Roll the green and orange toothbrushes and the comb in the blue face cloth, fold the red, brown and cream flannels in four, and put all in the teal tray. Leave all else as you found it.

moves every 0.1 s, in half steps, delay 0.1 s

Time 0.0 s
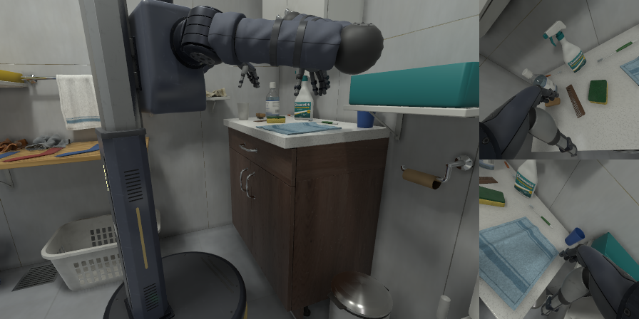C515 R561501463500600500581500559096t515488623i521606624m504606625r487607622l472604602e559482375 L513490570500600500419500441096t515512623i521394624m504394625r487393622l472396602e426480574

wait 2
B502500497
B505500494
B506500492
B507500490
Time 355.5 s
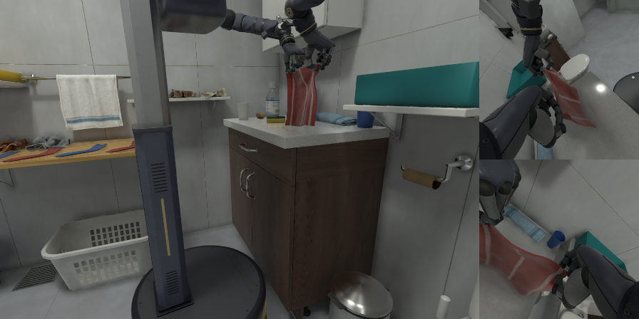C515 R572486471500600500595500532000t518536606i520551608m506545563r490543556l478542551e571425386 L557484516500600501468499595000t518462607i520450608m507455562r490457556l478458551e489410579

R486524495502500497500 L488524496e497508500
R476522492502502494500 L477522494e492502504
R470522491502500494500 L471520492e492502504
R468522489501500496500 L468520489e488504506
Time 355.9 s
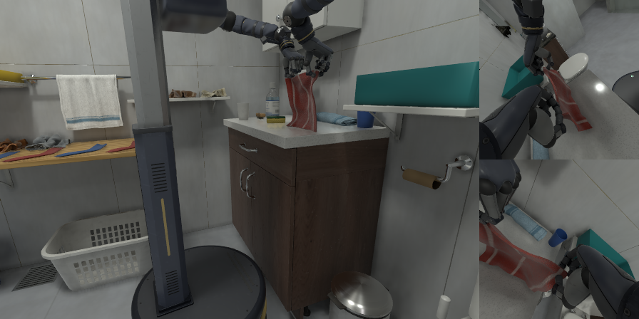C515 R568491470503600501595497532000t518536606i520551608m506545563r490543556l478542551e570429386 L554488515500600501468499595000t518462607i520450608m507455562r490457556l478458551e488411580

R471522489501500496500 L470522491e488504506
R471524489 L470522491
R473522490501500498500 L471522489
R470522491501500498500 L471522489499500502500
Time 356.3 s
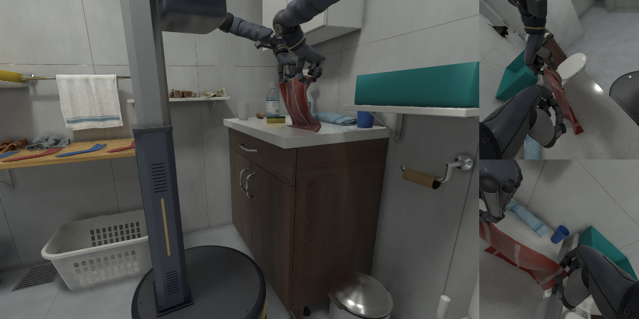C515 R561497468506600502594494532000t518536606i520551608m506545563r490543556l478542551e568434386 L547494512500600501468499595000t518462607i520450608m507455562r490457556l478458551e486413581

R470522491501500498500 L470522491
R470522491501500498500 L471522492
R470522491 L470522491
R471522492e493516507 L471522489
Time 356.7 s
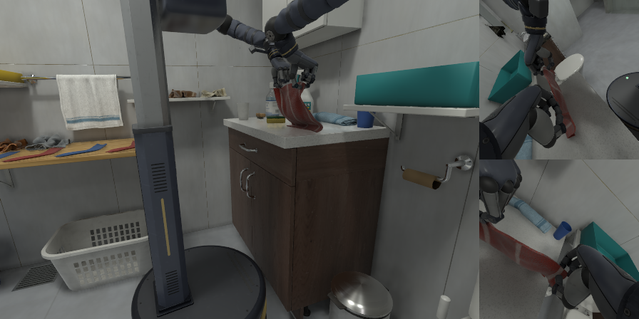C515 R555501466507600503594493532000t518537606i520551608m506545563r490543556l478542551e566439386 L541498511499600500468499595000t518462607i520450608m507455562r490457556l478458551e484415582

R473524490e494514508 L471522489
R473522490499500502500 L473522490
R471522489498500503500 L471522492e497504500
R473522490498500506500 L471524492e497504500
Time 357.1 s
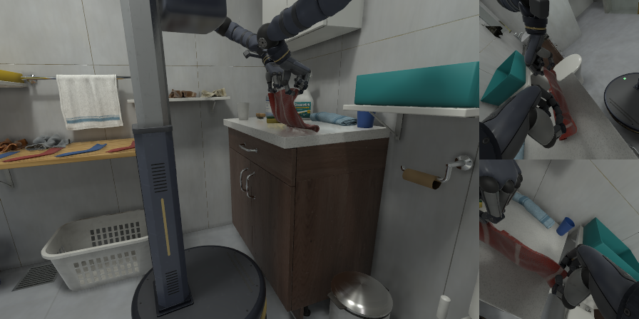C515 R549506464506600502594494532000t518537606i520551608m506545563r490543556l478542551e564442387 L535503508499600500468499595000t518462607i520450608m507455562r490457556l478458551e483416582

R473524490498500506500 L473522490e497506500
R471524492498500506500 L473522490
R476520492 L474520491
R480516493498500503500 L479516492
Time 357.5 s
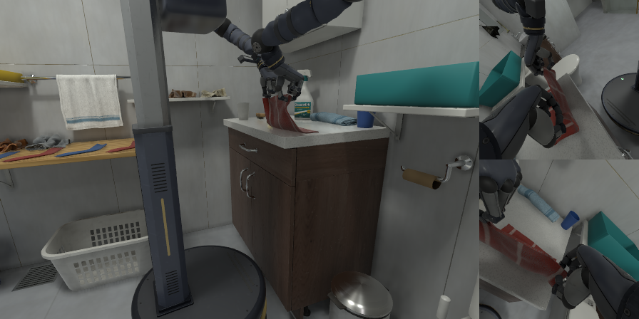C515 R543511462502600501595498532000t518536606i520551608m506545563r490543556l478542551e562446387 L529508506499600500468499595000t518462607i520450608m507455562r490457556l478458551e482418582

R485512494498500503500 L485512494
R491506496 L490508497
R496504499500500503500
hold
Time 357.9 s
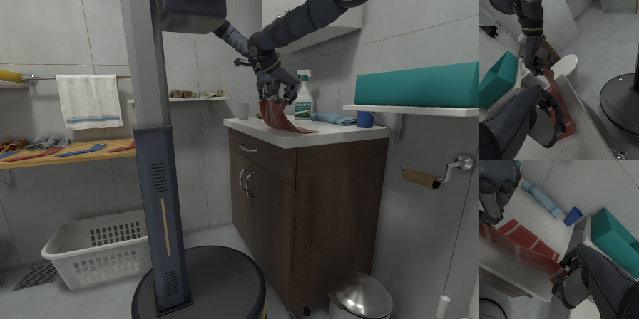C515 R540513461500600500595500532000t518536606i520551608m506545563r490543556l478542551e561447387 L526510505499600500468499595000t518462607i520450608m507455562r490457556l478458551e481419582

R500500500500500500500
hold
hold
L500500500
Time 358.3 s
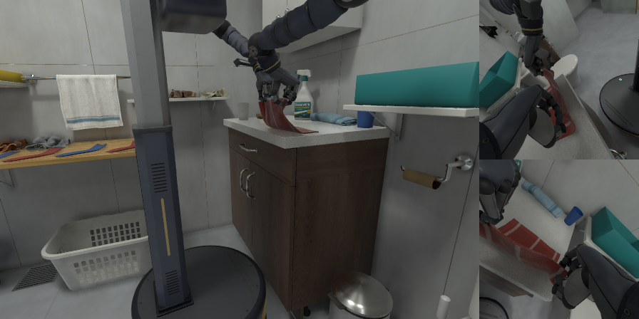C515 R540513461500600500595500532000t518536606i520551608m506545563r490543556l478542551e561447387 L526510505499600500467500595000t518462607i520450608m507455562r490457556l478458551e481419582

hold
hold
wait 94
R503500500 L504502501
R507502500499498502500 L508502503499500502500
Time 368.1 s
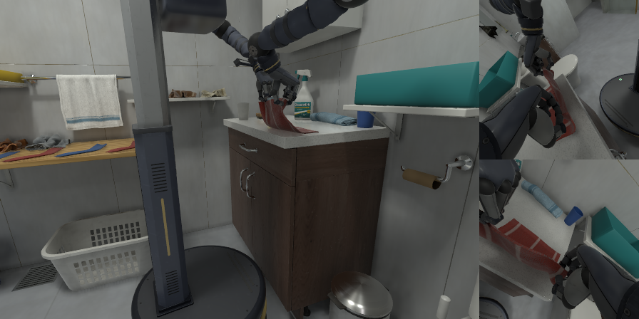C515 R540513461500600500595500532000t518537606i520551608m506545563r490543556l478542551e561447387 L526510505499600500467500595000t518462607i520450608m507455562r490457556l478458551e481419582

R514504501496498505500 L514506505496500505500
R520506502495496506500 L521508505494500505500
R526508504494494508500 L527510507493500507500e509516491
R530508507493494510500 L530512509491500509500e510520490
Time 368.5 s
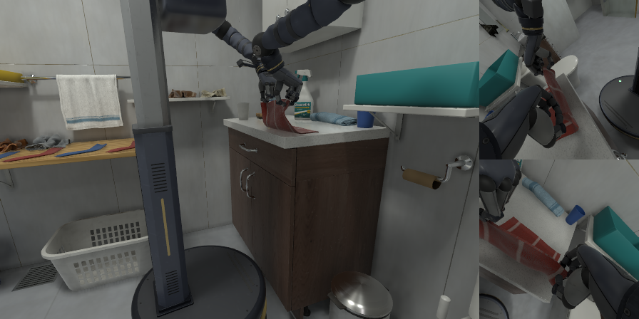C515 R543515461496600497594505534000t518537606i520551608m506545563r490543556l478542551e563444386 L529512506496600497467502595000t518462607i520450608m507455562r490457556l478458551e483422581

R528510505493494510500 L532512511491500509500
R529510504494494508500e513478502 L530514509493500510500
R529512504494492508500 L529516508491502509500
R528514505491492509500 L529516508491502509500
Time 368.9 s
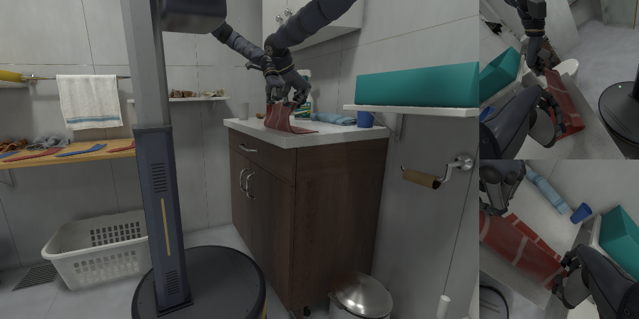C515 R550517462489599492591513539000t518536606i520551608m506545563r490543556l478542551e565440387 L536515508489599491468505594000t518461607i520450608m507455562r490457556l478458551e485428578

R526514504491492509500 L529518508493500510500
R524514505493492507500 L529518508493500510500
R525516503493492507500 L527520507490500510500
R526516504493492507500 L527520507490500510500
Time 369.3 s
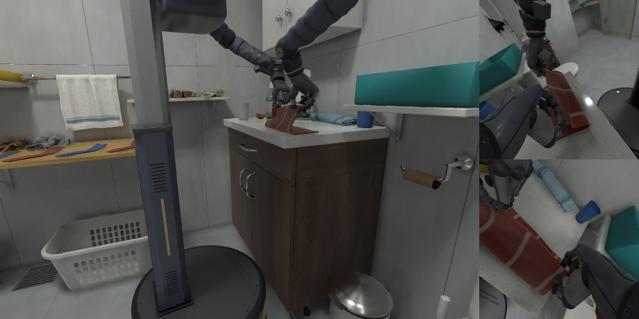C515 R555520463484597484588521543000t518536606i520551608m506545563r490543556l478542551e567438388 L542518510481597484468509594000t518461607i520450608m507455562r490457556l478458551e488435573

R524518505493492507500 L525520506493502510500
R521520505493492507500 L524522508493502510500
R520520502494492505500 L523524506493502507500
R519522501494494505500 L521526505493502507500
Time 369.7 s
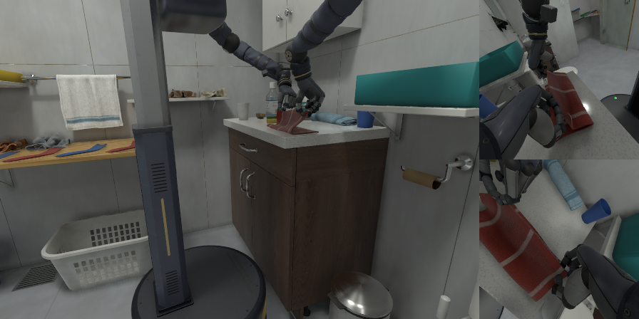C515 R561525464480595477583529547000t518536606i520551608m506545563r490543556l478542551e568437391 L548524511473594477468514594000t518461607i520450608m507455562r490457556l478458551e493441566

R516522502494494505500 L521526505494500508500
R516522502495494506500e504496518 L519528504494500508500
R514520501496494505500 L519524504495502506500
R513516502495496504500 L515520503496502505500
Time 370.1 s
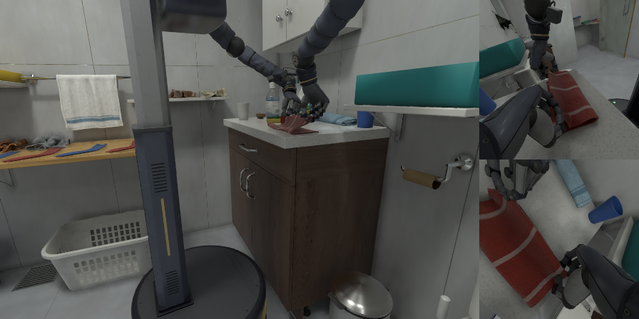C515 R564529464477593472580534549000t518536606i520551608m506545563r490543556l478542551e568437395 L552529512468591473468516593000t518461607i520450608m507455562r490457556l478458551e499447556

R507512500496496502500 L509514501498500503500
R504506501499498502500 L503508502498500503500
R500504500 L500504503
hold
